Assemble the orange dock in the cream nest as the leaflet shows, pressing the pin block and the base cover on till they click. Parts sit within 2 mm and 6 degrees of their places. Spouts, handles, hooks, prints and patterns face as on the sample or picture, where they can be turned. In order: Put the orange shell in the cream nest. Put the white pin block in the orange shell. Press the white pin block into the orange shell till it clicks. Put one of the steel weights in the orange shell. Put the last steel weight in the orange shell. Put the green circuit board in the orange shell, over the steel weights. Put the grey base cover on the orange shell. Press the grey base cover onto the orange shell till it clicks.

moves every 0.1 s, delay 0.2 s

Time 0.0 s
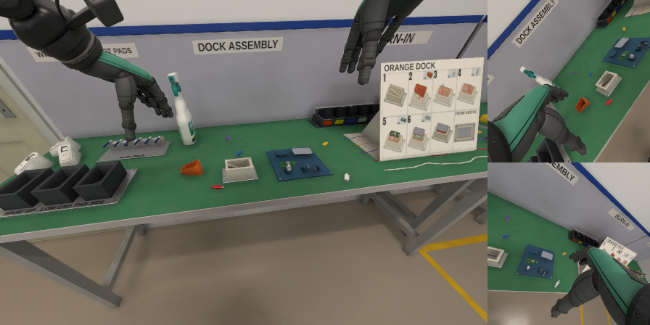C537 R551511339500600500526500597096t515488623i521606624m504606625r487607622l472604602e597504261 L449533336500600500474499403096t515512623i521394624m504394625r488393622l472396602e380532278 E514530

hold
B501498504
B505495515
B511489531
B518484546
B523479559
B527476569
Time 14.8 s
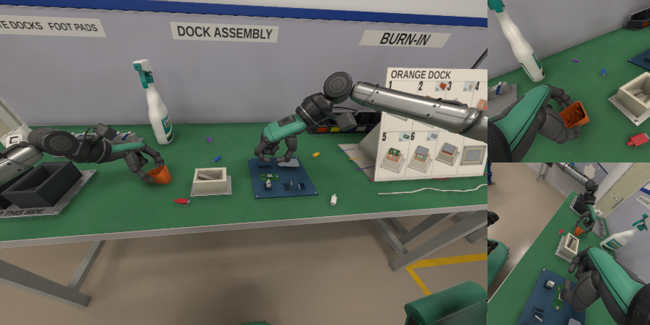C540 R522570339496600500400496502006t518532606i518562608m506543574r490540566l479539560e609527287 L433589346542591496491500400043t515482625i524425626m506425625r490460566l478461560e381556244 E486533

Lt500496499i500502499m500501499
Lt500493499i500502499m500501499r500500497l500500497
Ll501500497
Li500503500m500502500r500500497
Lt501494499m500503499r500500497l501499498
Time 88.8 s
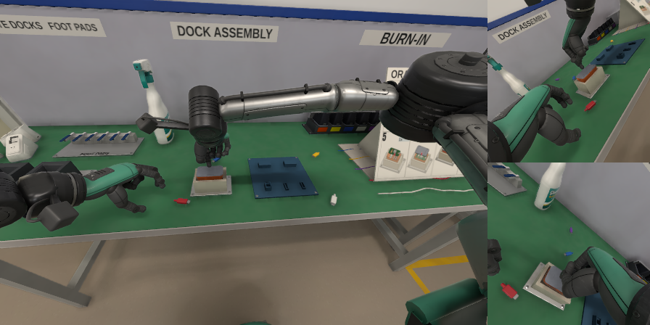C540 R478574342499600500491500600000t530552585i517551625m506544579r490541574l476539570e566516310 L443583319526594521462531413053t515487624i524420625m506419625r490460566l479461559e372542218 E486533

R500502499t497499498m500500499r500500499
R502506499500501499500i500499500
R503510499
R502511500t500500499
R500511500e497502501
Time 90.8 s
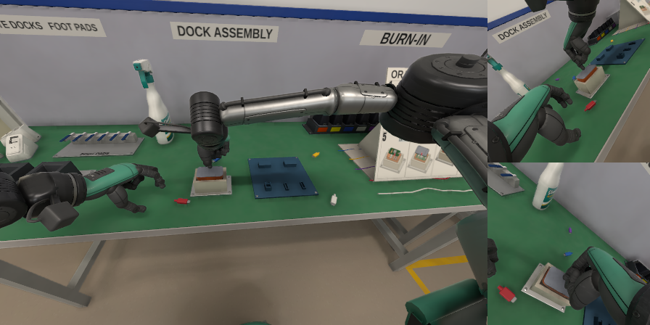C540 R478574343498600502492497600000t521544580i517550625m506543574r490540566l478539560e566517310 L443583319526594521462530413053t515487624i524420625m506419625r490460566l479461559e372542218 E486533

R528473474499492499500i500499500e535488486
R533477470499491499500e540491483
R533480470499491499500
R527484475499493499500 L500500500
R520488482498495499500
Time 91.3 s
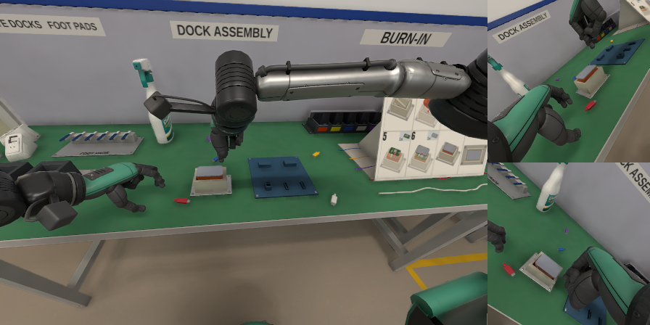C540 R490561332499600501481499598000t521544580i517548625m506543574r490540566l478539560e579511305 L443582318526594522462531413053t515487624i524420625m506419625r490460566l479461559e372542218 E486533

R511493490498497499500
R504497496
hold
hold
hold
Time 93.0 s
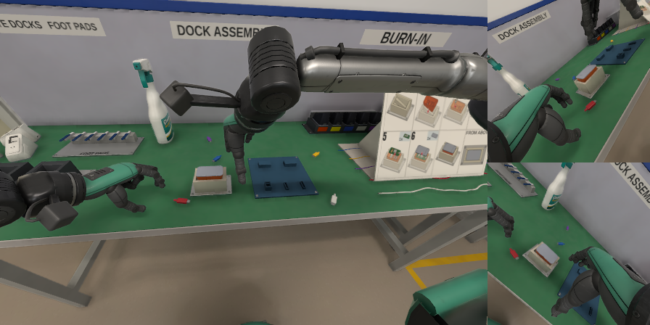C540 R497556325500600499475501597096t515489623i520603625m504605626r488603622l472600605e589511300 L443583319526594521462531413053t515487624i524420625m506419625r490460566l479461559e372542218 E486533

Rl500501500
Rl501499501
Rl501500500
hold
Rl500501499
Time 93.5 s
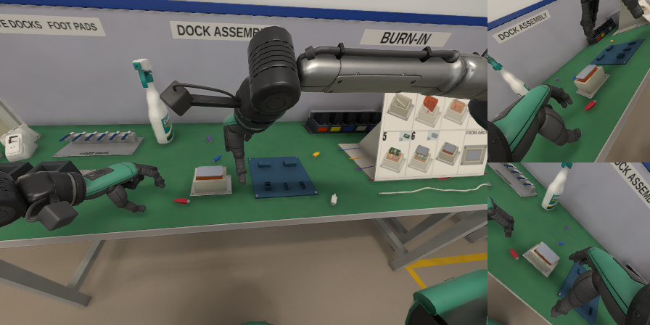C540 R497556325500600499475501597096t515488623i521604625m504606625r487607622l472604603e589511300 L443583319526594521462531413053t515487624i524420625m506419625r490460566l479461559e372542218 E486533

Rl499502499
hold
hold
hold
hold
hold
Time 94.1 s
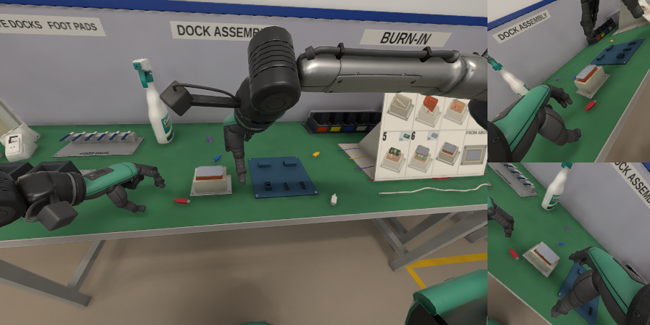C540 R497556325500600499475501597096t515488623i521604625m504606625r487607622l472604602e589511300 L443583319526594521462531413053t515487624i524420625m506419625r490460566l479461559e372542218 E486533

done
